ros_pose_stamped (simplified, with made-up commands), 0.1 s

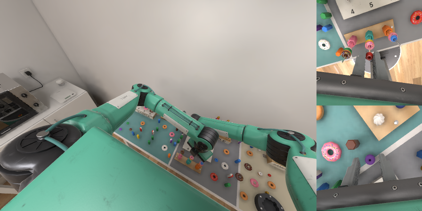R 576 72 36, 12 23 -96, 89 -46 0, 37. L 385 -42 176, 1 0 -100, -47 -88 0, 14. Base. Camera 125 39 789, 58 33 -75, 49 -87 0
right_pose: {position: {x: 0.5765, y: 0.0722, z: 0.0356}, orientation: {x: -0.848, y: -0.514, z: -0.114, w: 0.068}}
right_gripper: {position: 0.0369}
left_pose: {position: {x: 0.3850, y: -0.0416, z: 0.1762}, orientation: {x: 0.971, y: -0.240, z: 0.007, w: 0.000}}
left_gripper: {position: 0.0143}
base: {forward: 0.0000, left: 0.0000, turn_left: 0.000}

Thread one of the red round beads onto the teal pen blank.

right_pose: {position: {x: 0.5765, y: 0.0721, z: 0.0356}, orientation: {x: -0.848, y: -0.514, z: -0.114, w: 0.067}}
left_pose: {position: {x: 0.3852, y: -0.0420, z: 0.1705}, orientation: {x: 0.971, y: -0.240, z: 0.007, w: 0.000}}
left_gripper: {position: 0.0084}
